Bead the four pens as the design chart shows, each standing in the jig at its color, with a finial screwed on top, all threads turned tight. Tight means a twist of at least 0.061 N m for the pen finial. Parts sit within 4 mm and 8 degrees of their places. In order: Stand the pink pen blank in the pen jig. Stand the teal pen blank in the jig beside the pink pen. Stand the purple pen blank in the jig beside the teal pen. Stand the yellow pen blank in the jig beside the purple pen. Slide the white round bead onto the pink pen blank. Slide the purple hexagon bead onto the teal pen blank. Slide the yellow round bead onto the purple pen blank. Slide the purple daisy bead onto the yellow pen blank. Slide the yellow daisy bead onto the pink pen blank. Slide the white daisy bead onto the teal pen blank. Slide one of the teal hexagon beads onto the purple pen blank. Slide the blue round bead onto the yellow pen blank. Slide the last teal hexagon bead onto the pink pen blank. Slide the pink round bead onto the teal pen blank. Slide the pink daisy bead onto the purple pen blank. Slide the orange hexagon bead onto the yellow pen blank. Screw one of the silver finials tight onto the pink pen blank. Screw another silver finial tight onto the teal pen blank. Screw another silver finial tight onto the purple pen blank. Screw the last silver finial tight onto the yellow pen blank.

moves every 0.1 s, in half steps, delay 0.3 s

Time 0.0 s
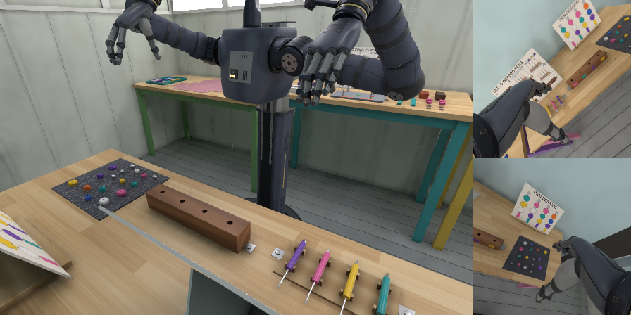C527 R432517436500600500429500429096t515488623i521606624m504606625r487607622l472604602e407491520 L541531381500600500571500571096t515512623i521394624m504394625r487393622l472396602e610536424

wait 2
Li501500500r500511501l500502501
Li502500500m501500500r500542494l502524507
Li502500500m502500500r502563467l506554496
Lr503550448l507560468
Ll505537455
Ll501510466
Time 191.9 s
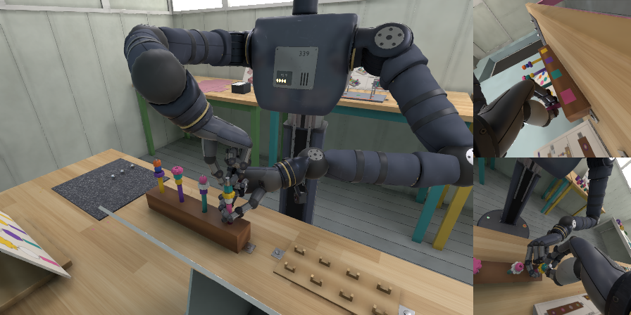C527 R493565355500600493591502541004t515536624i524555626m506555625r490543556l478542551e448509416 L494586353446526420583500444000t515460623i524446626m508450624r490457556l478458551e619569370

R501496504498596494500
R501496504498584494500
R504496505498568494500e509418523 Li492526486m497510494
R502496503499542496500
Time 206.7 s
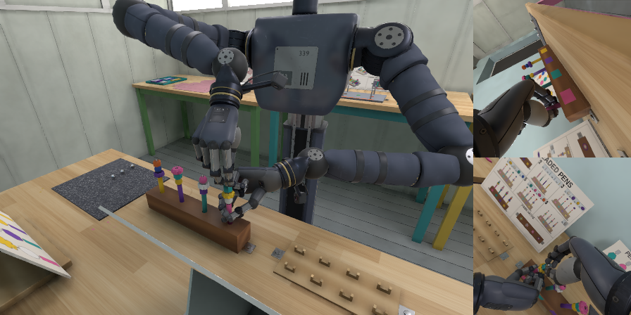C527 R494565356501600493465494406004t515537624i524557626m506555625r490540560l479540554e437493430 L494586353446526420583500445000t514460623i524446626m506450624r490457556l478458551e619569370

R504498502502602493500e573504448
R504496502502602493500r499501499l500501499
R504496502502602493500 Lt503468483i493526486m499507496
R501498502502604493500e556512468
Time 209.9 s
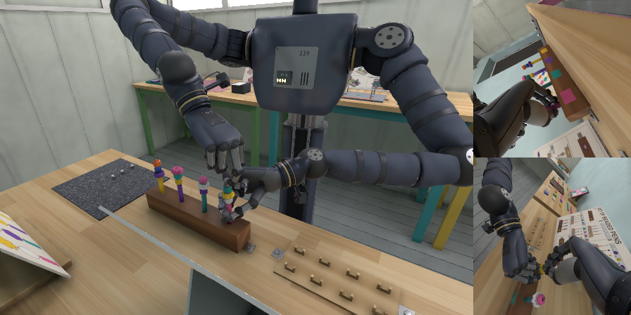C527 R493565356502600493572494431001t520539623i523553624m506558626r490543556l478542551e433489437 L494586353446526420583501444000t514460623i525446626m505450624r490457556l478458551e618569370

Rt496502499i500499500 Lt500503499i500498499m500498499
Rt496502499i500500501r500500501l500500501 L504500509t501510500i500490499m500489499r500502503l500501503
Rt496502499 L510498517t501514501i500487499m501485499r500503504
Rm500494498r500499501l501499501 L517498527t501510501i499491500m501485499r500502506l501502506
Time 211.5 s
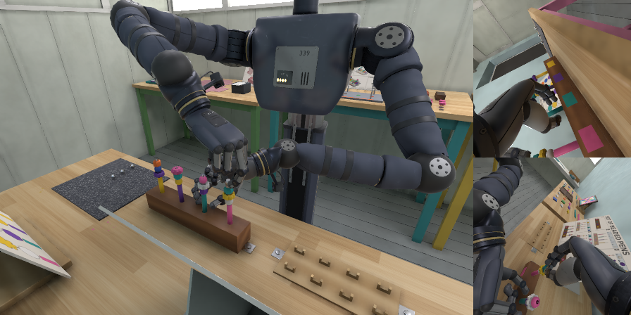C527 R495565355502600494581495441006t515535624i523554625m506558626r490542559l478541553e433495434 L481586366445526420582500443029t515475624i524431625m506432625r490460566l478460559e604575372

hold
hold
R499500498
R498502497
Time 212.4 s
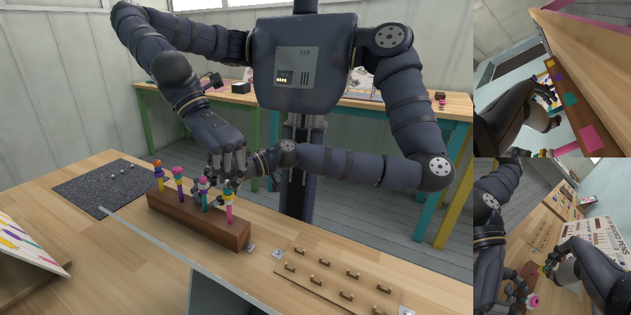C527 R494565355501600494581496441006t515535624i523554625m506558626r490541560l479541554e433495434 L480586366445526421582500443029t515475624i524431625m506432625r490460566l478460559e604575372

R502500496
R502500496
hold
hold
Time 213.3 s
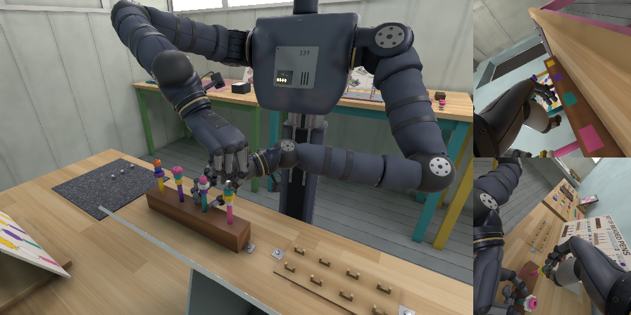C527 R495565354501600494581496441006t515535624i523554625m506558626r490541560l479541554e434495433 L480586366445526421582500443029t515475624i524431625m506432625r490460566l478460559e604575372

R497482502500488500500t500497500i500505500m500505500 Li500505500m500505500
R487466510500472500500t500494500i500509501m500508500r500500501l500499501 Lt500497500i500505500m500505500
R463470527500444500500i500508501r500499503l500498503 Lt500496500i500505500m500505500
R436484545500418500500i500506500l500499504 Lt500496500i499505500m500505500
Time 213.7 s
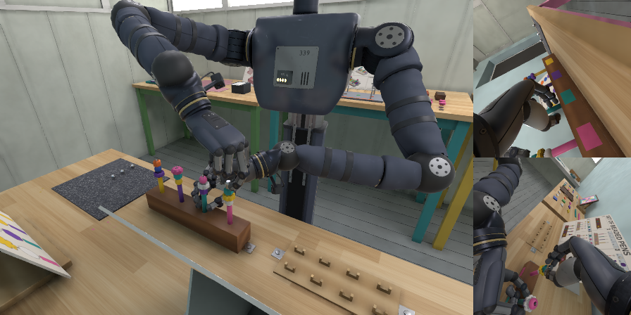C527 R495565354501600494581496441009t515533624i523555625m506558626r490541560l479541554e434495433 L480586364446525420583500444019t515471624i524437625m506437625r490460566l478460559e604575372

R418494554502400499500i500503500r500499503l500500504 Lt500496500i499501500m500505500
R413500557502392499500r500500502l500500502 Lt500499500i499502499m500501499
R415502560502390499500r500500502 Lt502484495i498509497m499507496r500500499l500500499
R415500560501390502500l501500501 Lt504470486i497516493m499513492r500500497l500500498
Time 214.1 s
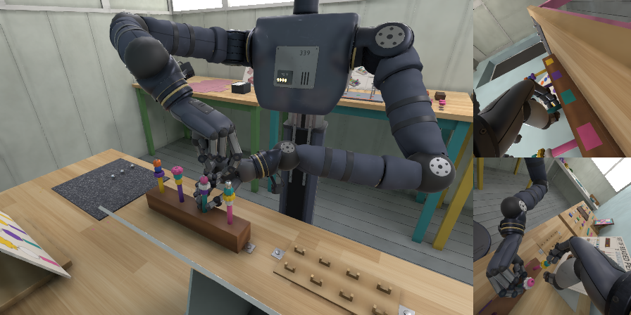C527 R487560359503600494598496479024t515527624i523565625m506567626r490540563l479539557e430503435 L480586364446526420583500444008t515466624i524442626m506444626r490460566l478460559e604575372

R414500562501390502500r500500501e516488481 Lt505461479i496521490m498519489l501500497
R414500562502392503500e514458489 Lr500500497
R415500560502392503500e513434500 Li496522490r500500497l501499498
R415500560502390503500e510424513 Lt504470485i498518492m498515492r500500497l500500498
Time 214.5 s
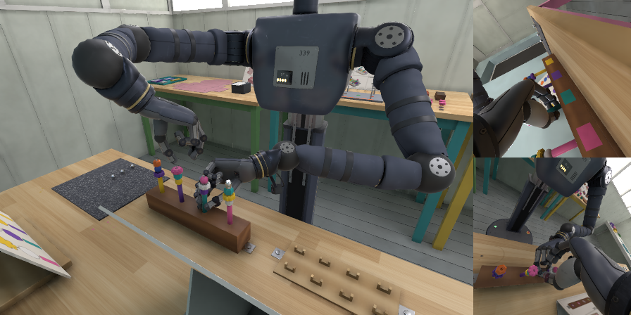C527 R467560373507600498582496558025t515527624i523567625m506567626r490540565l479539559e431508432 L480586364446526420583500444004t515464624i524443626m506446625r490460565l478460558e604575372

R414510562502390503500e498434531 Lt503474488i498516493m498513493r500500497l500500498
R414522562502390503500e481460549 Lt504471486i496518492m499515492r500500497l500500498
R419534558501390502500e468482564 Lt504468483i494520491m500516491l500499498
R422546556500390503500e460494577 Lt504464480i494522490m496518489r500499498l500499498
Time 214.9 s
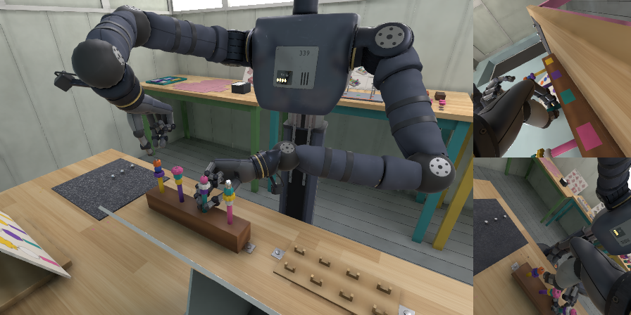C527 R448560386506600503512497599025t515527624i523567625m506567626r490540566l479539560e433496433 L480586364446526420583500444002t515462623i524444626m506446625r490460561l479460555e604575372

R425552556500390503500e452512596 Ll500499498
R426552555500390503500e448528618
R426554555498390501500e448560651 Lt504465481r499499499l500499499
R431554554498392501500e458594681
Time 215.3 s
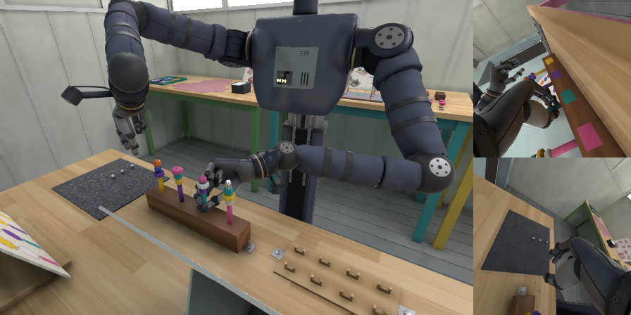C527 R430568399501600506435496576025t515527624i523567625m506567626r490540566l479539560e426491447 L480586364446526420583500444001t516462623i524444626m507447625r490459558l479459552e603575372

R434552552498396501500e486598685
R439548548497406502500e510578672 Li494522489m498517489r500498499
R456546535497430502500e521552622 L502500503
R472546523497456502500 L502500506
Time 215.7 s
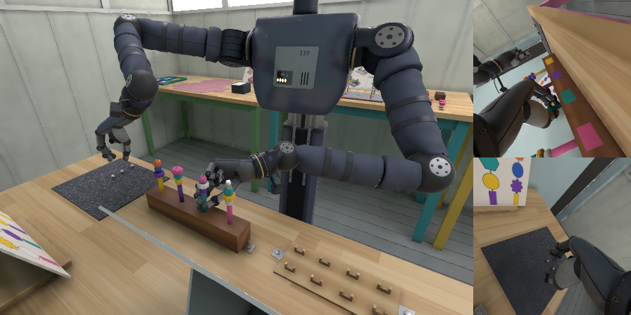C527 R415578409498600505401497513025t515527624i523567625m506567626r490540566l479539560e415504479 L480586364446526420583500444001t516462623i525444626m506447625r490458557l478458551e603575372

R487540510496478495500 L503500508
R497528502496494491500 L503500510
R500514500497500492500
R501504502
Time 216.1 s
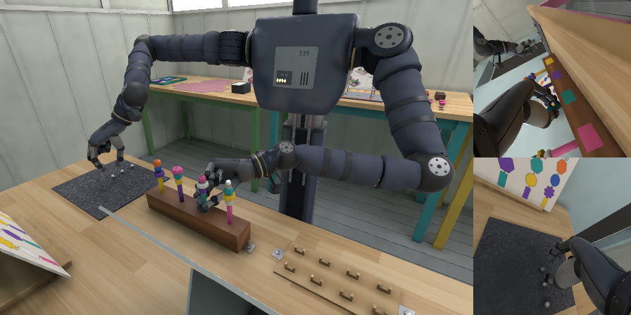C527 R402591418495600502413496451025t515527624i523567625m506567626r490540566l479539560e418516505 L480586364446526420583500444001t515462623i525444626m507448625r490457556l478458551e603575372

hold
hold
hold
hold
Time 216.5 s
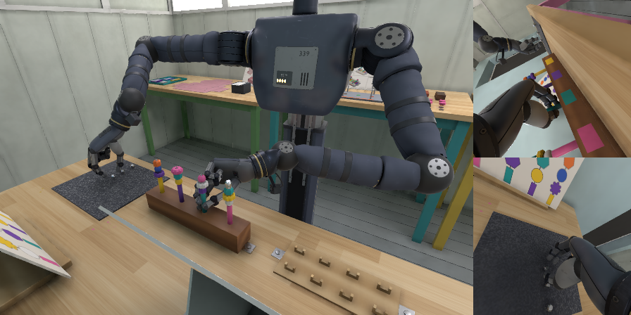C527 R402595418500600501414500449025t515527624i523567625m506567626r490540566l479539560e418517506 L479586364446526420583500444001t515462623i525445626m507448625r490457556l478458551e603575372

R504496505
hold
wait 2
R501512502t500505500i500495500m500494500
R504522502498500501500
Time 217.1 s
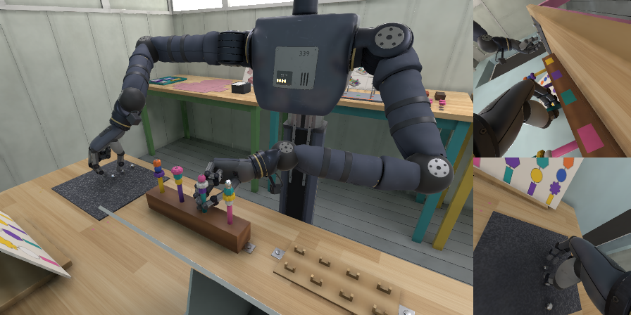C527 R402595418500600501414500449025t515527624i523567625m506567626r490540566l479539560e418517507 L479586364446526420583500444001t515462623i525445625m507448625r490457556l478458551e603575372

R504520502i500495500m500494499
R501512502t500504500i500495500m500494499
Rt500504500i500495500m500495500 L504500509
Rt500504500i500495500m500496500
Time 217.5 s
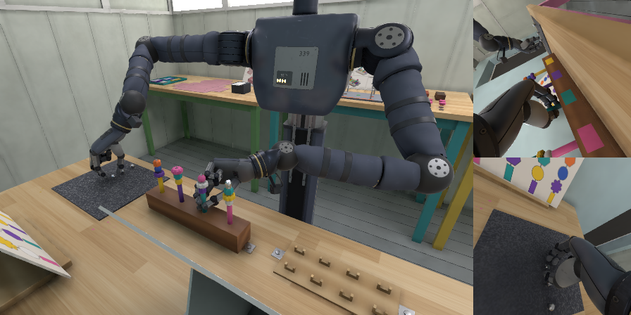C527 R402597418500600500414500449018t515530624i524563625m506563626r490540566l479539560e418517506 L479586364446526420583500444001t515462623i525445625m507448625r490457556l478458551e603575372

Rt500504500i500494500m500495500
Rt500499500i500498500m500495500
Rt500503499i500498499m500499499
Rt501508497i499497498m500499498r500500499l500500498
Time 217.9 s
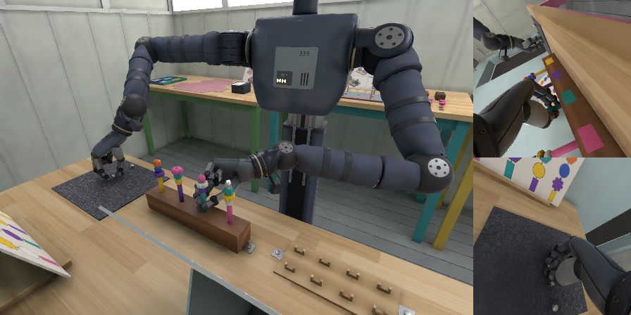C527 R402599418499600500414500449009t515534624i524558626m506557625r490540566l479539560e418517505 L479586364446526420583500444001t515462623i525445625m507448625r490457556l478458551e603575372

R501496502t501511497m500499498r500500497
R503488500t501508498l500500497
R503472500i499496499m500497499r500500497
R506458501500496500500r500500497l501500498 Lt506465480i494522489
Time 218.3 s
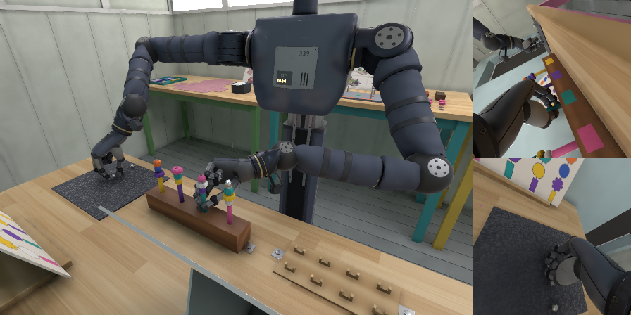C527 R402599418499600500414499449006t515534624i524556625m506555625r490540566l479539559e418517505 L479586364446526420583500444001t515462623i525445625m507448625r490457556l478458551e603575372

R515448494500486500500r500500497l501501498
R530440483498474501500i499495498r500500497l500500498
R546440471498466501500t501507498l500500498
R558446464498464501500r500501498l500500498
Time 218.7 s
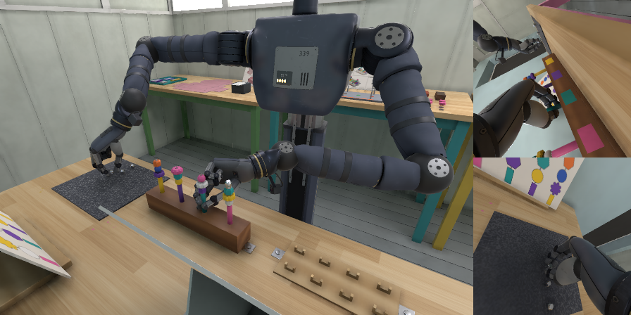C527 R402594418499600500415499448006t515536624i524556626m507555625r490540562l479539556e419517508 L479586364446526420583500444001t515462623i524445625m507448625r490457556l478458551e603575372

R562450459497464500500t501508498l500501498 Lt505467482
R563452461497464500500r499501498l500501498
R563452461498464501500m499496498r499501498
R565452459498464501500l500501499
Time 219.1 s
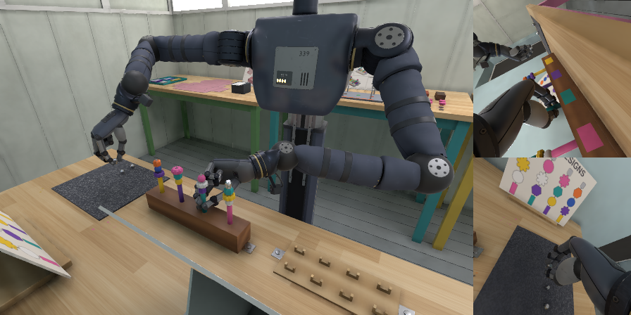C527 R410582413499600499427498432005t515535624i524556625m507555625r491540559l479540554e419516509 L479586364446525420583500444000t515461623i522444626m506448625r490457556l478458551e603575372

R565452459498464501500
R563452461498464501500t502509497i499495498r500502499e493472460
R565456459497466500500
R568462457497466500500i499494498
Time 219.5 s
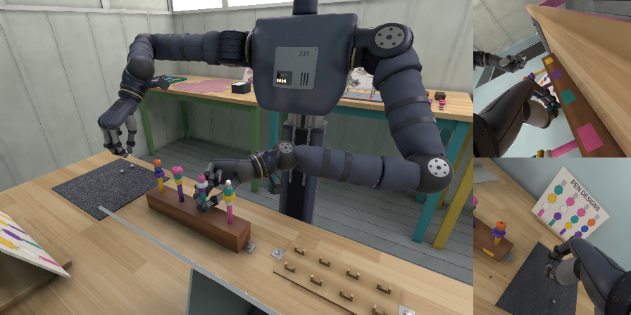C527 R426571402498600497451497413005t515536624i524556625m506555625r490541557l478541552e418514504 L479586364446525420583500444000t515461623i522444626m506448625r490457556l478458551e603575372

R571472455498464501500
R570482453498464501500
R573490454497464500500
R574496455497464500500
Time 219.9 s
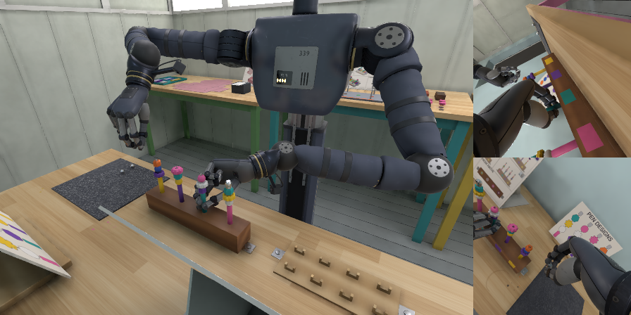C527 R440561393499600496477495403004t515536624i524556625m506554625r490543556l478542551e416508494 L479586364446525420583500444000t515461623i522444626m506448625r490457556l478458551e603575372

R574498452498464501500e505480426
R574500452498464501500e508480427
R569500456497468500500e512486432
R563500461497470500500
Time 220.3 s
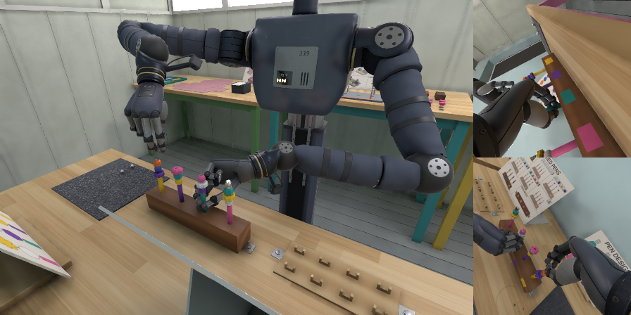C527 R454559383499600494501495400004t515537624i525557626m506554624r490543556l478542551e415504479 L479586364446525420583500444000t515461623i522444626m506448625r490457556l478458551e603575372

R555498467498476501500
R547498473498486501500
R534498479499494498500t501508498i498493498m500498500
R523498488499498498500
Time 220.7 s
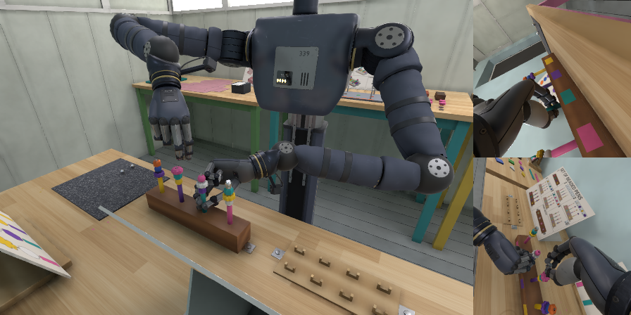C527 R471559372500600493530494405004t515537624i525557626m506554624r490543556l478542551e418500463 L479586364446525420583500444000t515461623i522444626m506448625r490457556l478458551e603575372

R512498496
hold
hold
R500508503498496501500 Lt504468483
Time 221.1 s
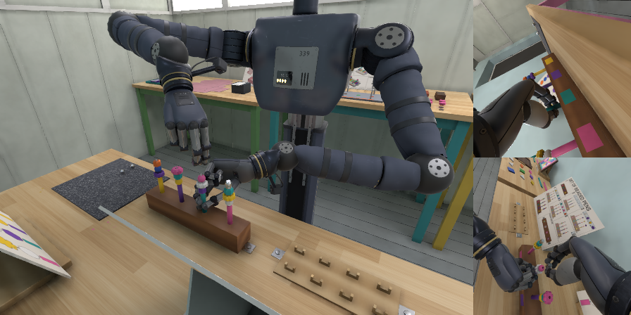C527 R479559366501600493537493407004t515536624i524556626m506554625r490543556l478542551e421500455 L479586364446526420583500444000t515461623i522444625m506448625r490457556l478458551e603575372

R498518501498490501500
R498518501500488500500
R500514503501490502500
R502510503498494501500
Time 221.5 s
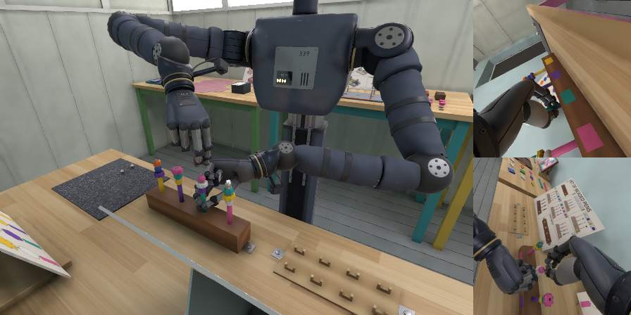C527 R479560366501600493538493408004t515536624i524556626m506554625r490543556l478542551e421500454 L479586364446525420583500444000t515461623i522444626m506448625r490457556l478458551e603575372

R502506503
R501504502500500500500
R501504502i498492497
hold
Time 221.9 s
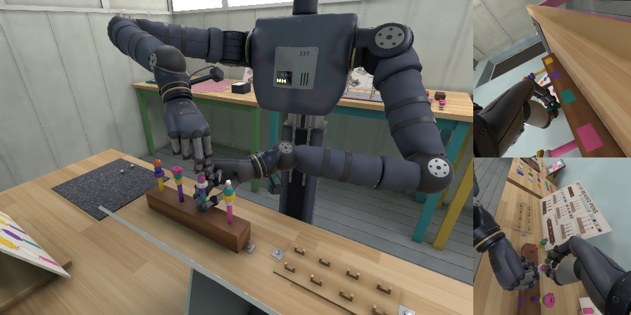C527 R479564366501600492545493411004t515536624i524556626m506554625r490543556l478542551e420502454 L479586364446526420583500444000t515461623i522444625m506448625r490457556l478458551e603575372

R502500503500504500500
R502500503500524500500
R504500505500546497500
R504500505502566496500
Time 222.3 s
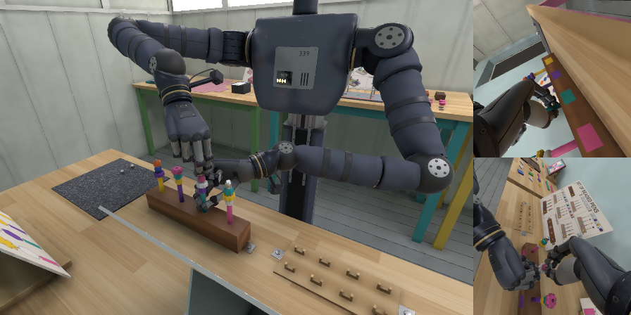C527 R479565366501600493545493411004t515536624i524556626m506554625r490543556l478542551e420503454 L479586364446526420583500444000t515461623i522444625m506448625r490457556l478458551e603575372

R504500505501580494500
R504500502501590494500
R504500502501598494500
R505500504501604494500
